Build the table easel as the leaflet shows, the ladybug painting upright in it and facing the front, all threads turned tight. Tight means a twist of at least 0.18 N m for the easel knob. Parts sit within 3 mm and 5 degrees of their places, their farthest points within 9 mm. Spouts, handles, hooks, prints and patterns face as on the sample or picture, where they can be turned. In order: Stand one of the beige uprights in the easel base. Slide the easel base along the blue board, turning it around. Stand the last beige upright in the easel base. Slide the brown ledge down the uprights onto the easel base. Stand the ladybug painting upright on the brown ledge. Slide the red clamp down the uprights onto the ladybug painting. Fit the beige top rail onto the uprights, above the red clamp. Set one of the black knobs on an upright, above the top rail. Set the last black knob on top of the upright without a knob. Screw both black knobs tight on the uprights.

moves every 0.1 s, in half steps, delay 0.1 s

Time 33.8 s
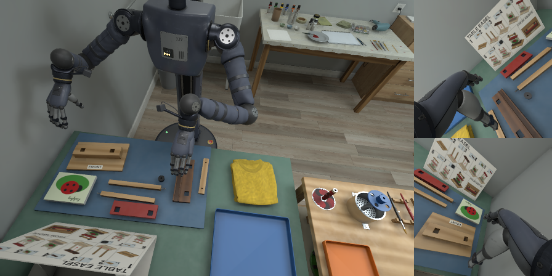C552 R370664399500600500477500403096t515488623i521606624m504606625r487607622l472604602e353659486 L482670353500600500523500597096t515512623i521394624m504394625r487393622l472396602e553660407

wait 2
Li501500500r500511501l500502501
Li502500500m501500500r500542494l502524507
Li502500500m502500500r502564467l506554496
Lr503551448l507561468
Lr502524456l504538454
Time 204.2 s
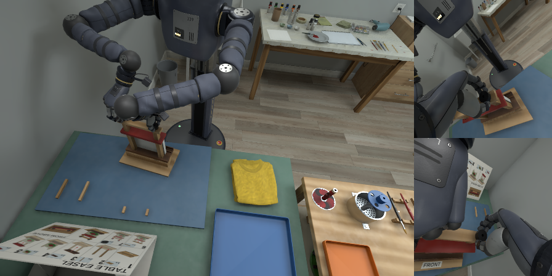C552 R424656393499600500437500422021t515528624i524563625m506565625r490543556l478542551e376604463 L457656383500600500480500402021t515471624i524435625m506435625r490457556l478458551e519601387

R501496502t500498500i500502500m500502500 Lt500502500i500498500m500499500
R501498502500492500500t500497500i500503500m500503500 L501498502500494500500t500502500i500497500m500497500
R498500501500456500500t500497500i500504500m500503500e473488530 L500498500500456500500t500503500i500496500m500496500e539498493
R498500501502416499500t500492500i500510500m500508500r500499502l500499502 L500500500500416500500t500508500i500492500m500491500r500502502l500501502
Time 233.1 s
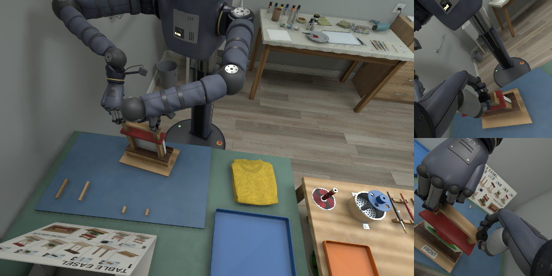C552 R424657393500600500480500402020t510530623i524562625m508567625r490543556l478541551e368591472 L457657383499600501488501401019t520470624i524437625m505437625r490457556l478458551e524601386

R496500500501542502500t512521493i498494498m498487495 L500502500499540498500
Rt514520494m500486495 Lt489481493m501510496
Rt515519494
L499502503498502501500t488480493i499510497
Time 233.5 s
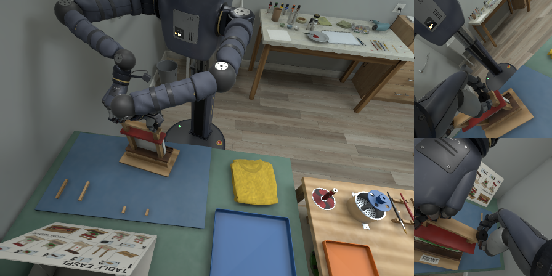C552 R424657393499600500457499410020t509530623i525562624m507567626r490543556l478541551e372593466 L457657383500600501465501406018t521470623i523438625m505437625r490457556l478458551e516600388

Rt516518494i497494498 L498502501
Rt516518495i497495498m499487495 Lt487480493i499509497
R496500500500500500500t515517495 L498502501500498500500
R498502501502488499500 L501502502500486500500t487482493i498507497
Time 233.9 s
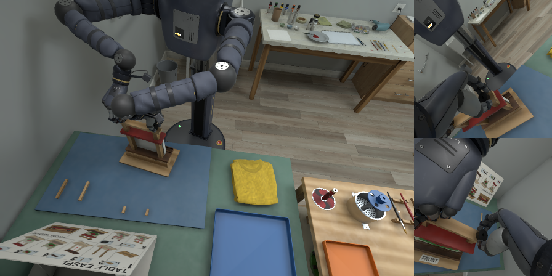C552 R424657393499600500458499409020t511530624i524562624m506567626r490543556l478541551e372593466 L457657383500600500465500406018t521470624i524439625m505437625r490457556l478458551e516600388

R498502501502476499500t514519494i498494498m499486494 L501502502500476500500
R500502500502470499500t514521493i498493498 L501504502500470500500t488483494i499506498m501509496
R500502500499470498500t513523492i497491497m500485494 L500504500500470500500t489481493m501510496
R502502499499482498500t512524491i497490497 L498502501500482500500t490479492i499508498m501512495
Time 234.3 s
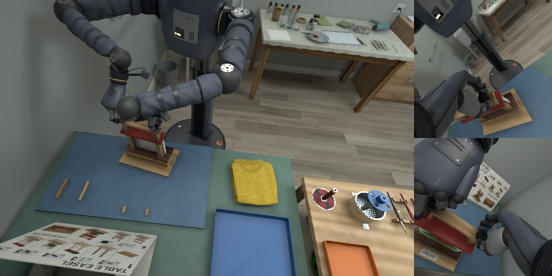C552 R424657393499600500474500403020t515529624i524563625m505566625r490543556l478541551e370593469 L458657383500600500483500401019t517471624i524439624m506435625r490457556l478458551e521601387

Rt510525491
hold
Rt509525491
Rt506518494i498493498m500490496 Lt494486495i498504498m500509497
Rt502505499i499498499m500497499 Lt498496499i500501499m500503499
Rt500499500i500501500m500501500 Lt500501500i500499500m500499500
Rt501498500i500502500m500502500 Lt500502500i500498500m500498500
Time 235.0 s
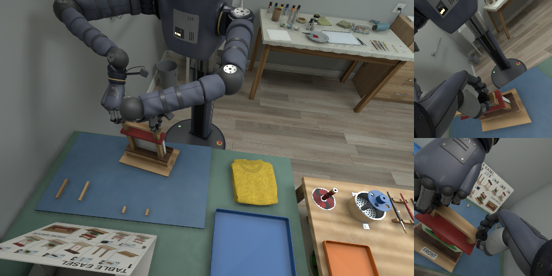C552 R424657393500600500480500402022t516529624i524563625m505567625r490543556l478541551e369593471 L458657383500600500488500401020t516472624i525439624m506435625r490457556l478458551e523601387

R500502500t501497500i500504500m500503500 Lt499503500i500497500m500497500
Rt501495500i500505500m500504500 Lt499504500i500495500m500496500
Rt500489500i500511501m501511500r500500503l501498503 Lt498512500i500485501m500489500r500501502l500501501
Rt499491500m501508500r500497506l501498505 Li499487501m500491500r500502506l501502505
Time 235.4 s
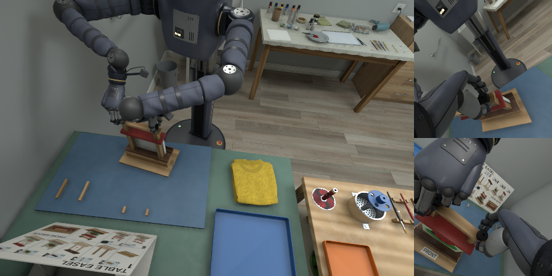C552 R424658393500600500479500402034t516522624i524570625m505573625r490543557l478541552e369593471 L457658383500600500488500401033t516478624i525432625m506428625r490457556l478458551e522601387

Ri500507500r500499504l500499504 Lt499507500r500502505l500502504
Ri500503500r500498506l500500502 Lt500501501l501501506
Rm500499500r500499505l500500502 Lr500502503l500501504
Rr500498503 Lr500502503l500501504
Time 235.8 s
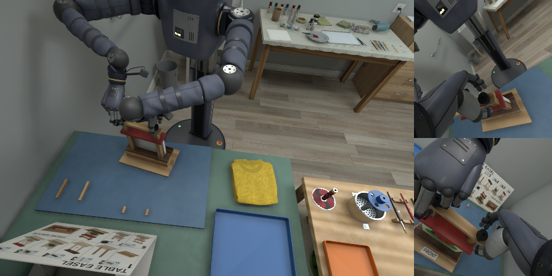C552 R424657393500600500479500402046t516517624i524577625m506578625r490541563l478540556e369593471 L458658383500600500488500401047t515484624i524423625m506422625r490459561l479460556e522601387

R500494500r500500502 L500494500r500501503l500500502
R497470499l500500502e499476503 L503468501e508478498
R491446496 L514444504e522466495
R465440485 L543438516r500499501e552468490
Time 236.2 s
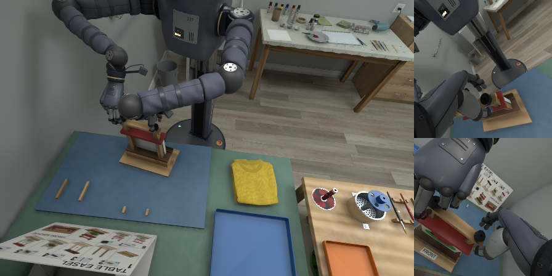C552 R423653393500600500479500402046t515516624i524577626m506577625r490540566l478539558e369591471 L458653383500600500488500401046t515484625i524423625m506422625r490461565l478461559e523599386

R436448471l501500501 L571446526e586474490
R419460459 L591458530e603482492
R413470456e493494513 L597468532r500500501e606486502
R417476460e493496513 L590474531e597488507
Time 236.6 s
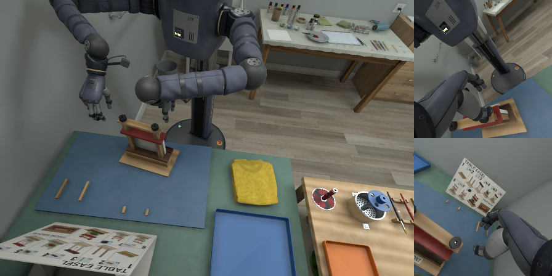C552 R409643386500600500479500402046t515516624i524577626m506577625r490540566l479539559e367585475 L473642388499600499488499401046t515484625i524423625m506422625r490460565l479461559e539594385

R431480469 L574480528e581492511
R459486483 L543488516
L514496506
hold
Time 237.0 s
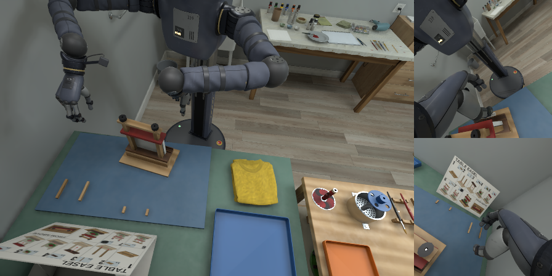C552 R398640381500600500479500402046t515516624i524577626m506577625r490540566l479539559e366584477 L486639393499600500488499401046t515484625i524423625m506422625r491460566l479461559e555591386

R499502498
hold
hold
R504498503
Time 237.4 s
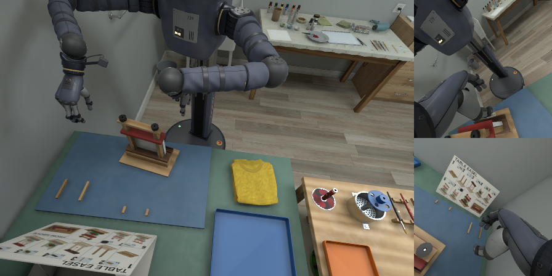C552 R397640381500600500479500402046t515516624i524577626m506577625r490540566l479539559e366584477 L486639393500600500488500401046t515484625i524423625m506422625r491460566l479461559e555592386

L500500500
hold
hold
R500500500
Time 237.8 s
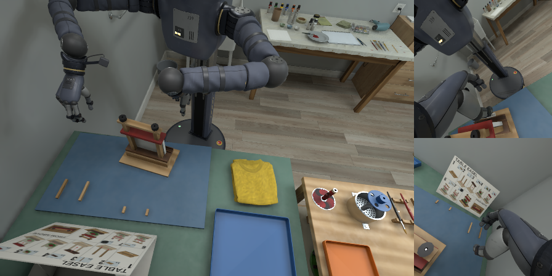C552 R398640381500600500479500402046t515516624i524577626m506577625r490540566l479539559e366584477 L486639393500600500488500401046t515484625i524423625m506422625r491460566l479461559e555592386

hold
hold
hold
hold
